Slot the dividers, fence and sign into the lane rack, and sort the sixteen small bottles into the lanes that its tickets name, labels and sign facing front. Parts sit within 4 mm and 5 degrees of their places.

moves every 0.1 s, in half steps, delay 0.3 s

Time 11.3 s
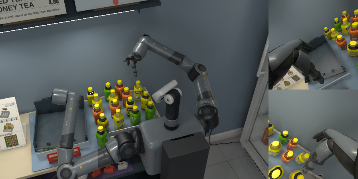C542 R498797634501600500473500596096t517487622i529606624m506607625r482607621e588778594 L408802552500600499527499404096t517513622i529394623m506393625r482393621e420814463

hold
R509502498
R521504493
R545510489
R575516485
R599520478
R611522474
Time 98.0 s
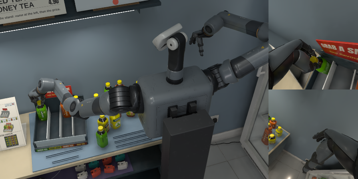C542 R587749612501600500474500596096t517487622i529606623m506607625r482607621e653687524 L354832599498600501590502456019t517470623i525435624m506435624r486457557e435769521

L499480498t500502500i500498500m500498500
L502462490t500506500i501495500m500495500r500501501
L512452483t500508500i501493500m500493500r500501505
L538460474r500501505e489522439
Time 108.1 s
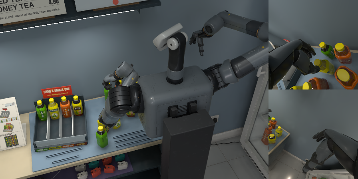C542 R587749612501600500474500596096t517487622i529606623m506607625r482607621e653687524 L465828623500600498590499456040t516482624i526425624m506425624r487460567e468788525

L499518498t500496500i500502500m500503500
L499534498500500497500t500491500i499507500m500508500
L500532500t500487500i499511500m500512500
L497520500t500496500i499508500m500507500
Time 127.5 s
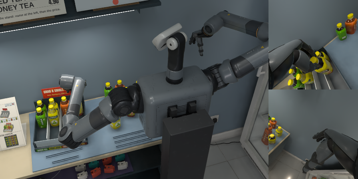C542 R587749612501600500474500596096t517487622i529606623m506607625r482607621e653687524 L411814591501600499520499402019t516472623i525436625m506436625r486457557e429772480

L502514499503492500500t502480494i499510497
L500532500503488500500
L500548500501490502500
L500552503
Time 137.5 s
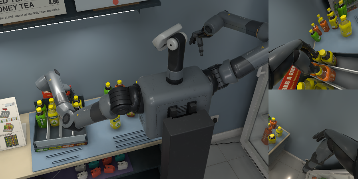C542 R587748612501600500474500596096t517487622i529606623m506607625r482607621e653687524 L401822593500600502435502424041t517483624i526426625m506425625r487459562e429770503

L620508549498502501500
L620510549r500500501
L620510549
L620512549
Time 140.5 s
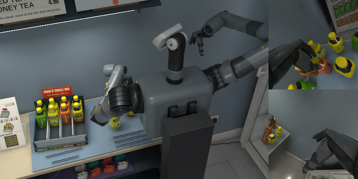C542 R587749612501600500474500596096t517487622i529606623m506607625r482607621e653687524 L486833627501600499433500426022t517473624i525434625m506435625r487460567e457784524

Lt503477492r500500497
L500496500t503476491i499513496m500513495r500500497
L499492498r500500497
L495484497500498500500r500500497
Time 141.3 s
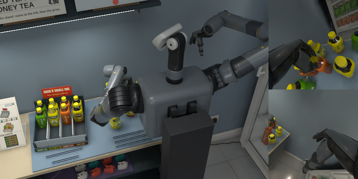C542 R587749613501600500474500596096t517487622i529606623m506607625r482607621e653687524 L486833627501600499433500425019t517470623i525434624m506435624r487460560e456785523

L393402436500448500500r500499499
L387400432500442500500e474504434
L387400432500440500500
L386406434498440501500
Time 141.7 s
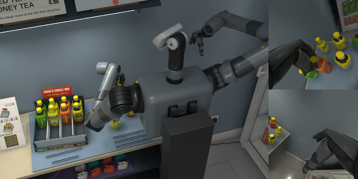C542 R587749613501600500474500596096t517487622i529606623m506607625r482607621e653687524 L472819619501600499448500414019t517470623i525434624m506435624r487459557e450786514

L387414435497440500500
L386436434497440500500
L384460432498440501500
L386480431498440501500
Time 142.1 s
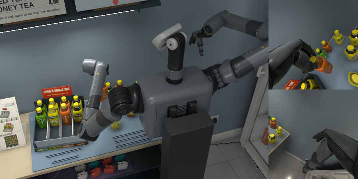C542 R587749612501600500473500596096t517487622i529606623m506607625r482607621e653687524 L447798605501600500489500401019t517470623i525434624m506435624r487458557e444786500

L387492432498440501500
L393498436498440501500
L400500442498440501500
L417504452498440501500
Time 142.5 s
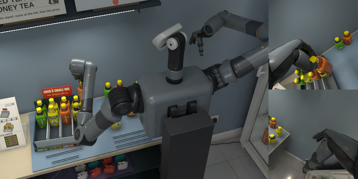C542 R587749612501600500474500596096t517487622i529606623m506607625r482607621e653687524 L420789588501600500538499408019t517470623i525434624m506435624r487458557e442785490

L434518461500442500500
L456542474500450503500
L473568483498462501500
L488584492498478501500
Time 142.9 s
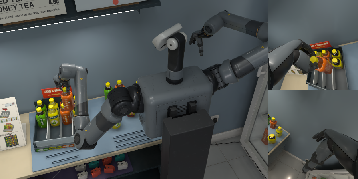C542 R587749612501600500474500596096t517487622i529606623m506607625r482607621e653687524 L400790577501600499574499433019t517470623i525434624m506435624r487458557e443786487

L497584497500490500500t502477491r500499500
L500564500
L502538499
L502516499
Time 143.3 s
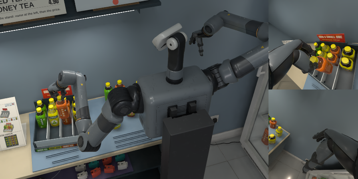C542 R587749612501600500474500596096t517487622i529606623m506607625r482607621e653687524 L395803574501600499588499452019t517470623i525434624m506435624r487458557e447789485

hold
hold
hold
hold
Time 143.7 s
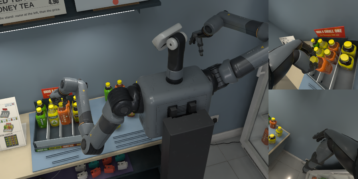C542 R587749612501600500474500596096t517487622i529606623m506607625r482607621e653687524 L395813573501600499588499453019t517470622i525434624m506435624r486457557e450790483

L502514499500506503500
L504532499501512504500
L504546499
L501552502
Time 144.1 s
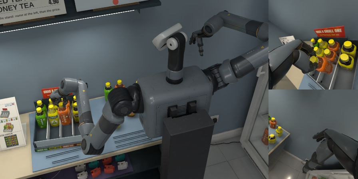C542 R587749612501600500474500596096t517487622i529606623m506607625r482607621e653687524 L395813574501600499588499452019t517470622i525434624m506435624r486457557e450791483

L500552503
L499542506
L499532506
L501522504
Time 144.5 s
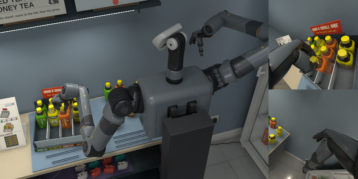C542 R587749612501600500474500596096t517487622i529606623m506607625r482607621e653687524 L395824573500600500586500448019t517470622i525434624m506435624r486457557e453792481

L503510500
hold
hold
hold
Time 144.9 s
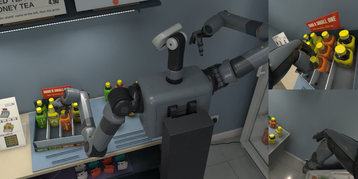C542 R587749612501600500474500596096t517487622i529606623m506607625r482607621e653687524 L395830575499600500586500448019t517470622i525434624m506435624r486457557e454792481

L500504500t501483495i499510498m500509497
L500506500t500494498i500503499m500503499
Lt500501500i500499500m500499500
L499502498t500501500m500499500
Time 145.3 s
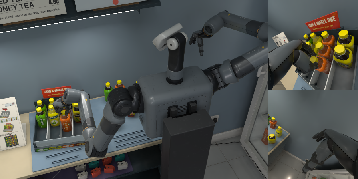C542 R587749612501600500474500596096t517487622i529606623m506607625r482607621e653687524 L396830574499600500586501448019t517470622i525434624m506435624r486457557e454792481

L499490498t500502500i500498500m500498500
L500474500500502500500t500502500i500498500m500498500
L511458501500506500500t500507500i501494500m500494500r500501501
L530454501500512500500t500508500i501493500m500494500r500501505
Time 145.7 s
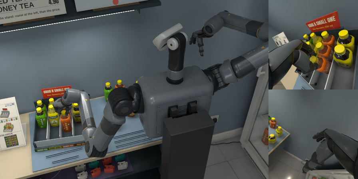C542 R587749612501600500474500596096t517487622i529606623m506607625r482607621e653687524 L396831574499600500586501448022t517472623i525432624m506433624r486457557e454792481

L561470504500526500500i500495500m500495500r500502506e498496476
L593488509499540498500t500504501i500499501r500502506e505498465
L614500510497550500500r500501505e509498461
L625508513500554500500e509496461
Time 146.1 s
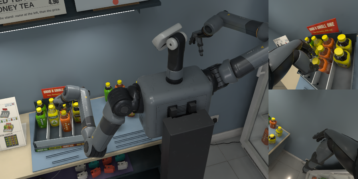C542 R587749612501600500474500596096t517487622i529606623m506607625r482607621e653687524 L400822575499600500582501442036t517479623i526425624m506427624r487458560e453792478

L630512512500556500500r500500502
L630514512499558498500
L631516514499558498500
L630518512500558497500
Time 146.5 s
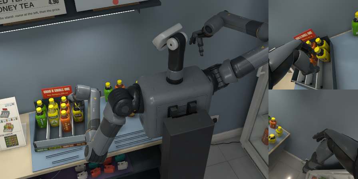C542 R587748612501600500474500596096t517487622i529606623m506607625r482607621e653687524 L421822577499600500559500420040t517482624i526425625m506425624r487460566e455791472

L624514512500554497500
L613512511499548498500
L582508508499534498500
L549504506500522497500
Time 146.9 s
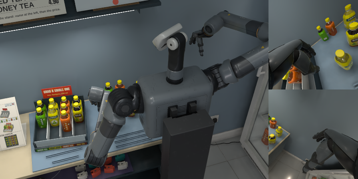C542 R587749612501600500474500596096t517487622i529606623m506607625r482607621e653687524 L453826580499600500516500401040t517482624i526425625m506425624r487460566e454790469

L524502504
hold
L500500500500500500500
hold
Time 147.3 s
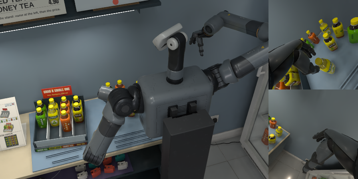C542 R587749612501600500474500596096t517487622i529606623m506607625r482607621e653687524 L467827582500600500494500400040t517482624i526425625m506425624r487460566e453790471

L500504500t500497500i500504500m500502501
L500520500t500491500i499510500m500508501
L499536498t500488500i499512500m500512500
L497534500t500490500i499507500m500506500
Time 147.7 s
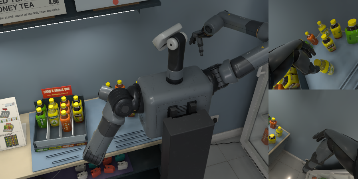C542 R587749612501600500474500596096t517487622i529606623m506607625r482607621e653687524 L468827582500600500493500400040t517482624i526425625m506425624r487460566e453790471

L498520501t500499500i500504500m500506500
L500510500t501491497i499507498m500504498r500500499
Lt502481494i499511496m500508496r500500497
Lt503478493i499512496m500508496
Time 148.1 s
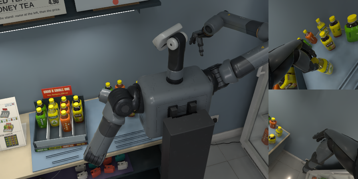C542 R587749612501600500474500596096t517487622i529606623m506607625r482607621e653687524 L468833582500600500493500400022t517473624i525435626m506435625r487460566e454790470

L499500498t503480493i499511496r500500497
L499498498t503477493i499513496m500510497r500500497
L497494500t503478493r500500497
L493484501t502484496i499510497m500507498r500500497
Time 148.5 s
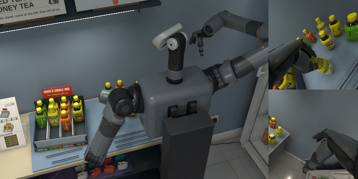C542 R587749612501600500474500596096t517487622i529606623m506607625r482607621e653687524 L468834582500600500493500400019t516472623i525437625m506436624r487460564e455791470

L483472498m500507497r500500497
L455448493500502500500i499511497
L424428483500504500500t502482495r500499498
L399410475500510500500
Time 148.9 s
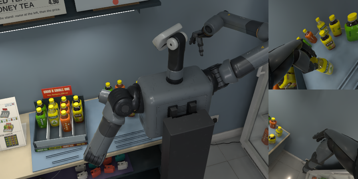C542 R587749612501600500474500596096t517487622i529606623m506607625r482607621e653687524 L467832582500600499493499400019t516472623i525437625m506436625r487460560e453790470

L382404467500514500500t502483495i499510497r500499499
L377402464500518500500t502484496r500499499e440436477
L377402461499520498500t502485496m500506498r500498499e449440485
L379404463497524500500i499509497e455446496
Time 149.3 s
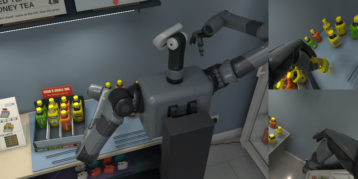C542 R587749612501600500474500596096t517487622i529606623m506607625r482607621e653687524 L453819579500600500489500401019t516472624i525437625m506436625r487459557e444783467

L379408463498526501500t502486496
L375426465500528500500
L374446467500528500500
L372470473500526500500t502485496
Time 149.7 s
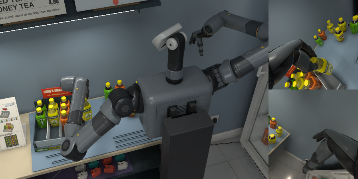C542 R587748612501600500474500596096t517487622i529606623m506607625r482607621e653687524 L426799571500600500475500403019t516473624i525437625m506436625r486457556e433770463

L377490482500524500500
L391508499498520501500
L406524515498516501500
L436550529498512501500
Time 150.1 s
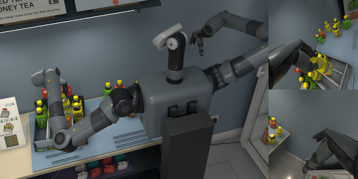C542 R587749612501600500474500596096t517487622i529606623m506607625r482607621e653687524 L396787563500600501453501412019t516473624i525437625m506436625r486457556e424760472

L462574536498508501500
L483584530
L496580517
L502562506
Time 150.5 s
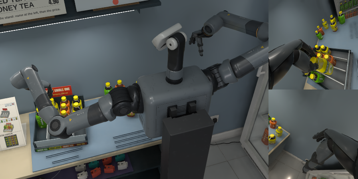C542 R587748612501600500474500596096t517487622i529606623m506607625r482607621e653687524 L379793566501600500444501417019t516473624i525437625m506436625r486457556e420757483

L503536500
L503514500
L503502500501500502500
hold
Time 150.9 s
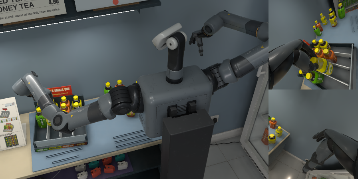C542 R587749613501600500474500596096t517487622i529606623m506607625r482607621e653687524 L377810570501600499443500418019t516473624i525437625m506436625r486457556e422761491

hold
hold
L500514500503502500500
L502532499503504500500
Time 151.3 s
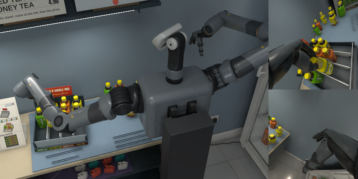C542 R587749612501600500474500596096t517487622i529606623m506607625r482607621e653687524 L377813570500600500443500418019t516473624i525437625m506436625r486457556e422762491

L503546500503504500500
L500550503
L499550506
L499542506
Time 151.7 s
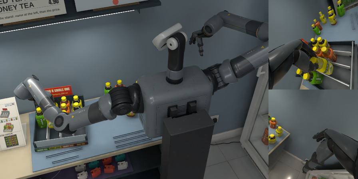C542 R587749612501600500474500596096t517487622i529606623m506607625r482607621e653687524 L377816570500600501442501419019t516473624i525437625m506436625r486457556e423763492

L501530504
L501522502
L501510502
L502502499
